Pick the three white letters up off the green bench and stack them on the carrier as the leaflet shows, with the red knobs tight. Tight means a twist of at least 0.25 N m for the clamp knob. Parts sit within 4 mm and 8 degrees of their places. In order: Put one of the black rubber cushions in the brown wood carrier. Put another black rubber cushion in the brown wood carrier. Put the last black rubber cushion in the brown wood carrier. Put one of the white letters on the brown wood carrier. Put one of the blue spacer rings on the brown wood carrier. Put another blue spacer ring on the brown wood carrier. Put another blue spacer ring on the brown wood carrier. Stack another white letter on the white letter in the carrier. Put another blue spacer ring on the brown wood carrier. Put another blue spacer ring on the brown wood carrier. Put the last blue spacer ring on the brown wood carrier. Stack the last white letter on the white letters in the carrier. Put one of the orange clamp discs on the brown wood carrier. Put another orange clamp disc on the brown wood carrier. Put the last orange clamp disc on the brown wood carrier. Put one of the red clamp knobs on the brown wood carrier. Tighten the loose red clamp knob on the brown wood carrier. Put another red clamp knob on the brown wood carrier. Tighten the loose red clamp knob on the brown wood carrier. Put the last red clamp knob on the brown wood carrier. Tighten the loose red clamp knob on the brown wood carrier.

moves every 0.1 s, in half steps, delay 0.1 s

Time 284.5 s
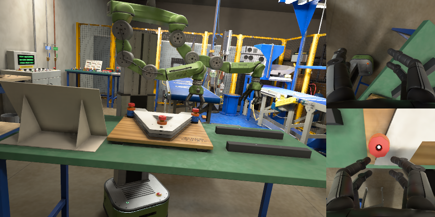C512 R554569594500600500400500498044t518470647i518530647m482529647r482470647e479518595 L668560642500600499548500412091t519523646i518416643m482416642r482523646e590494643

R488500396m500501500
R492502381t501510499i500501500
R516500413t501508499
R549502457t500502500r500513499
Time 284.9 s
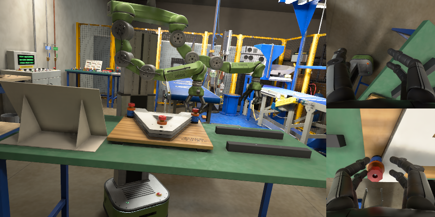C512 R554569572500600501400500498043t518471647i518529647m482529647r482466647e478517587 L668559641500600500548500412091t519523646i518416643m482416642r482523646e590494643

R555496521r500505499
R530496575t500499500r500501500
R494496577
R468498559m500490499
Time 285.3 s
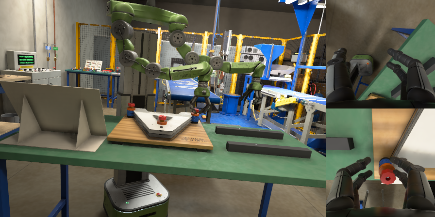C512 R560570580499600500400499498043t519471647i518530647m482539648r482471647e484515590 L668559640500600500548500412091t519523646i518416643m482416642r482523646e590494643

R471496520m500488499
R482498503m500494499
Rm500499500
Rm500501500
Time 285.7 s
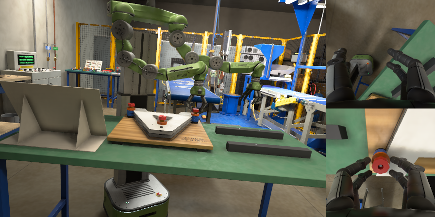C512 R556569583500600500400500498043t519470647i518530647m482528646r482470647e480517591 L668559642500600499548499413091t519523646i518416643m482416642r482523646e590494643

R500500497
hold
Rt500503500i500497500m500497500r500504500
Rt500505500i500495500m500495500r500505500
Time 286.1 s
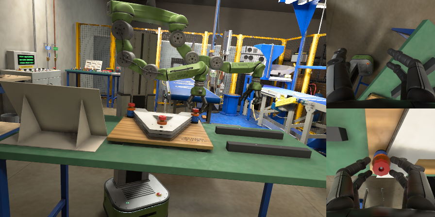C512 R557569582500600500400500499043t519470647i518530647m482529646r482471647e480517591 L668559641500600500548500412091t519523646i518416643m482416642r482523646e590494643

Rt500505500r500505500
Rt500505500i500495500m500495500r500505500
Rt500505500i500495500m500495500r500505500
Rt500505500i500495500m500495500r500505500
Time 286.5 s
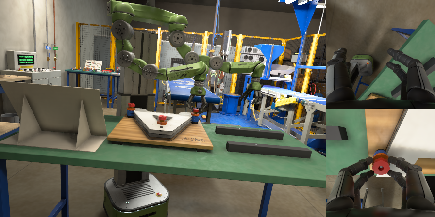C512 R557569583500600500400500499031t519477647i518524646m482524646r482476647e480517591 L668559642500600499548500412091t519523646i518416643m482416642r482523646e590494643

Rt500505500i500495500m500495500r500505500
Rt500505500i500495500m500501500r500505500
Rt500505500i500495500m500501500r500505500
Rt500505500i500500499r500501500
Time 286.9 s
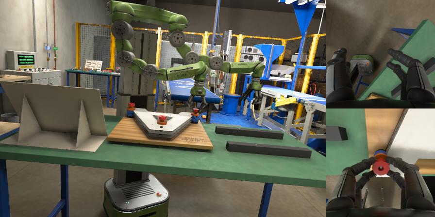C512 R557569583500600500400500499021t519483647i518519647m482521647r482481647e480517591 L668559641500600500548500412091t519523646i518416643m482416642r482523646e590494643

Rt500504498i500494497m500493498r500507497
Rt500508496i500486494m500485495r500514494
R494498501500506500500t500510495i500481493m500481493r500518492
R496498502500530500500t500508497i500485495m500486496r500513495
R497498500500556500500i500487496m500488496
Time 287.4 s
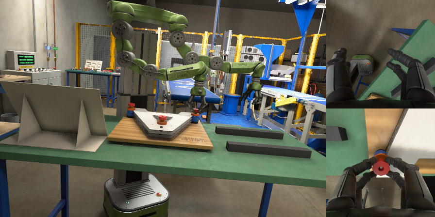C512 R557569583500600500400500500016t519485646i518517646m482519646r482483646e480517591 L668559641500600500548500412091t519523646i518416643m482416642r482523646e590494643

R497496500500568500500t499508497m500487496r500513495
R497496500500570500500t499510496i500486495m500485495r500515494
R497498500498570499500t499512495i500484494m500483494r500517493
R497498500498566499500t500513494i500483493m500482493r500517493
